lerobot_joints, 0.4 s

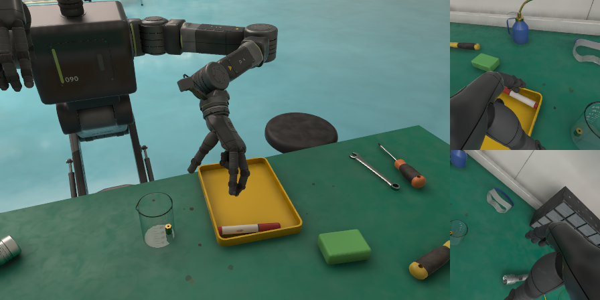R joints 133 23 -80 85 -94 98 -119, 524 -66 363, 0 0 -100, 100 0 0, 96, tips 15 -12 123, 21 106 124, 4 106 125, -13 107 122, -28 104 102. L joints 102 59 -92 110 51 -60 107, 603 231 105, 31 -46 -83, -83 -55 0, 96, tips 15 12 123, 24 -106 124, 6 -106 126, -10 -40 66, -21 -39 60. Torso joints 182. Camera 1157 54 588, -77 28 -57, 34 94 1
{"right_j1.pos": 133.2, "right_j2.pos": 23.2, "right_j3.pos": -80.2, "right_j4.pos": 84.6, "right_j5.pos": -93.7, "right_j6.pos": 98.2, "right_j7.pos": -119.2, "right_grip.pos": 100, "right_thumb_x.pos": 14.9, "right_thumb_y.pos": -12.0, "right_thumb_z.pos": 123.1, "right_index_x.pos": 21.1, "right_index_y.pos": 105.6, "right_index_z.pos": 124.2, "right_middle_x.pos": 3.9, "right_middle_y.pos": 106.3, "right_middle_z.pos": 125.3, "right_ring_x.pos": -12.6, "right_ring_y.pos": 106.7, "right_ring_z.pos": 121.6, "right_little_x.pos": -28.2, "right_little_y.pos": 104.3, "right_little_z.pos": 102.2, "left_j1.pos": 102.3, "left_j2.pos": 59.4, "left_j3.pos": -92.3, "left_j4.pos": 110.3, "left_j5.pos": 51.2, "left_j6.pos": -59.7, "left_j7.pos": 107.3, "left_grip.pos": 100, "left_thumb_x.pos": 15.4, "left_thumb_y.pos": 11.6, "left_thumb_z.pos": 123.1, "left_index_x.pos": 24.2, "left_index_y.pos": -105.6, "left_index_z.pos": 124.2, "left_middle_x.pos": 6.4, "left_middle_y.pos": -106.1, "left_middle_z.pos": 125.7, "left_ring_x.pos": -10.1, "left_ring_y.pos": -39.8, "left_ring_z.pos": 65.7, "left_little_x.pos": -21.3, "left_little_y.pos": -39.4, "left_little_z.pos": 59.5, "t1.pos": 182.0}

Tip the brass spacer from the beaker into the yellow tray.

{"right_j1.pos": 133.2, "right_j2.pos": 23.2, "right_j3.pos": -80.2, "right_j4.pos": 84.5, "right_j5.pos": -93.8, "right_j6.pos": 98.2, "right_j7.pos": -119.2, "right_grip.pos": 100, "right_thumb_x.pos": 14.9, "right_thumb_y.pos": -12.0, "right_thumb_z.pos": 123.1, "right_index_x.pos": 21.1, "right_index_y.pos": 105.6, "right_index_z.pos": 124.3, "right_middle_x.pos": 3.9, "right_middle_y.pos": 106.3, "right_middle_z.pos": 125.3, "right_ring_x.pos": -12.6, "right_ring_y.pos": 106.7, "right_ring_z.pos": 121.6, "right_little_x.pos": -28.2, "right_little_y.pos": 104.3, "right_little_z.pos": 102.2, "left_j1.pos": 93.2, "left_j2.pos": 64.6, "left_j3.pos": -89.0, "left_j4.pos": 112.3, "left_j5.pos": 44.1, "left_j6.pos": -38.2, "left_j7.pos": 113.7, "left_grip.pos": 100, "left_thumb_x.pos": 15.1, "left_thumb_y.pos": 11.5, "left_thumb_z.pos": 123.0, "left_index_x.pos": 24.1, "left_index_y.pos": -105.9, "left_index_z.pos": 124.1, "left_middle_x.pos": 6.4, "left_middle_y.pos": -106.4, "left_middle_z.pos": 125.6, "left_ring_x.pos": -9.7, "left_ring_y.pos": -39.9, "left_ring_z.pos": 65.2, "left_little_x.pos": -21.1, "left_little_y.pos": -39.4, "left_little_z.pos": 59.3, "t1.pos": 182.0}
